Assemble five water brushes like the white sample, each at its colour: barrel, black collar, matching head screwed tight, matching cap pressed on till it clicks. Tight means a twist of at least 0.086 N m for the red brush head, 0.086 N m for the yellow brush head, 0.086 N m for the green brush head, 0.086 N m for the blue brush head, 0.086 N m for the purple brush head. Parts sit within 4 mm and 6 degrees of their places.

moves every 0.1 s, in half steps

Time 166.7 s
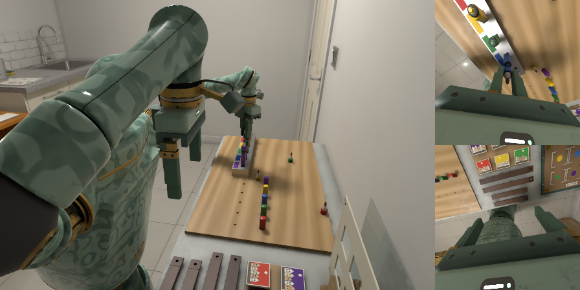C525 R486564353499600500481500402110e453537296 L527611501500600500556501417018e470579540

hold
hold
L498498500
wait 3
L500502500
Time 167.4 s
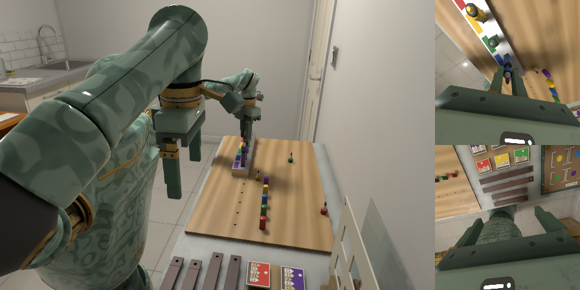C525 R486564353499600500481500402110e453537296 L527612501500600501556501417018e470579540

L502508502500500498500
L500512502
L500514500
L500514498
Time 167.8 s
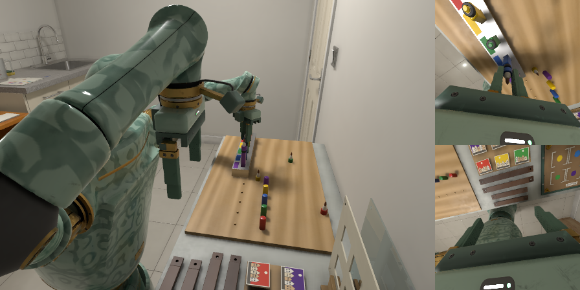C525 R486564353499600500481500402110e453537296 L527615501500600500556500417018e470581540

L500512500
hold
L498504500500506500500
L498504500500542500500
